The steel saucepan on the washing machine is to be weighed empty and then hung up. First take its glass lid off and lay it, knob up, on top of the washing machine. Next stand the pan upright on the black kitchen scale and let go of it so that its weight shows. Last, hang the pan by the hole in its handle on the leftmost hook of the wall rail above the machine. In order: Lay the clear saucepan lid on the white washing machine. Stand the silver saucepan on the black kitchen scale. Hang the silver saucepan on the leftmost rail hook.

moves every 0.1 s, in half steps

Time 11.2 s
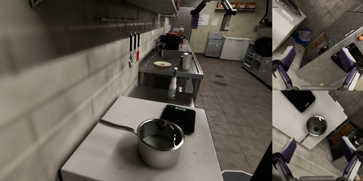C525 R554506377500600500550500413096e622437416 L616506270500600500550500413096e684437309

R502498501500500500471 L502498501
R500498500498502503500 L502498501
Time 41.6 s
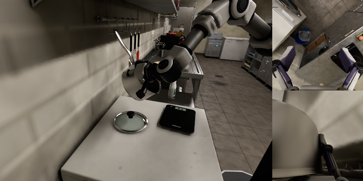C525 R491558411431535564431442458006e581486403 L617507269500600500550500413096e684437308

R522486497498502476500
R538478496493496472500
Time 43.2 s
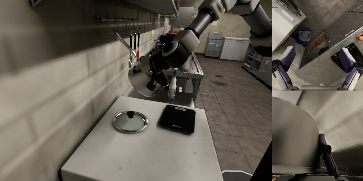C525 R496555410435548559425451456005e584476406 L616507269500600500550500413096e684437309

R447526520510496533500
R446522519510496533500
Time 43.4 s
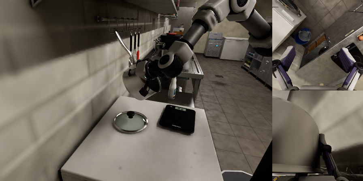C525 R490559412429537560432443454005e581483406 L616507269500600500550500413096e684437309

R444518518510494533500
R432518521511490538500
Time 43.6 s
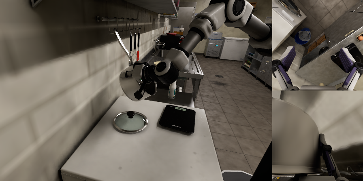C525 R488560413427529562436438454006e578490405 L618506269500600500550500413096e684437309

R412522527515486544500
R402520531518486546500
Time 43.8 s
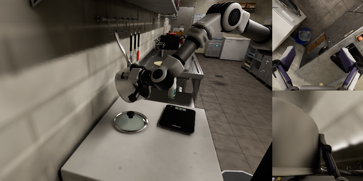C525 R480562414423518561445432451005e575501406 L618506269500600500550500414096e684438308

R426510529519488542500
R460496517514492531500 L512496504
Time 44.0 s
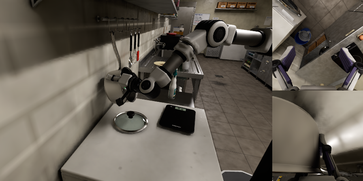C525 R469565418420503560457427446005e572512408 L614507270501600500550499413096e683438309

R484488508510494523500 L524494498
R498488499
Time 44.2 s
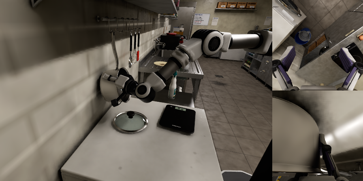C525 R467565420419495559463426444005e571519409 L615507270501600500550499413096e685437309

hold
R503498500 L500502500
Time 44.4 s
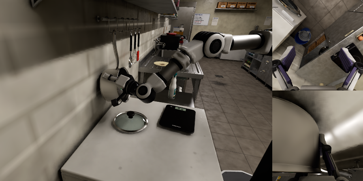C525 R467564419418492557467425443005e572521409 L617506269500600500550500414096e685437309

R502498501503500500500 L499500502
R503494502504500501500
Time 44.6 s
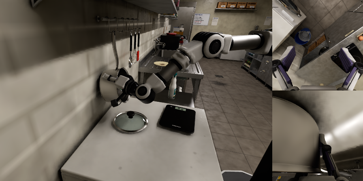C525 R467564419419492557467425443005e572521409 L616507270500600500550500413096e685437309

hold
L506498499
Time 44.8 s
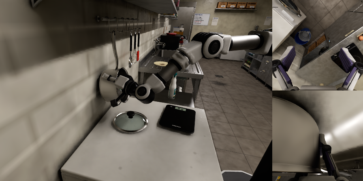C525 R466564419419492557467426442005e572521409 L616507270500600500550500413096e685437309

R507494498499500502537
R506496499
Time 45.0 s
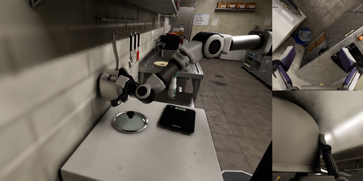C525 R467564419419492557467425442009e572521409 L616506270500600500550500413096e684437309

hold
hold
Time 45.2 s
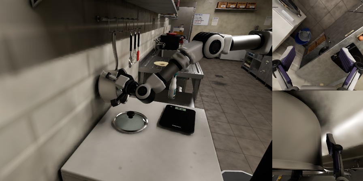C525 R467564419419491557467425443043e572521409 L616507269500600500550500413096e684437309

hold
hold
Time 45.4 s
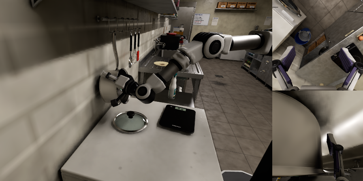C525 R467564419419491557467425442043e572521409 L616507270500600500550500413096e684437309

R514496498
R532492494
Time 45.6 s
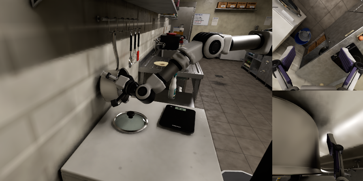C525 R467564419419491557467425442043e572521409 L616507270500600500550500413096e684437309

R555486486 L506498499
R574482481
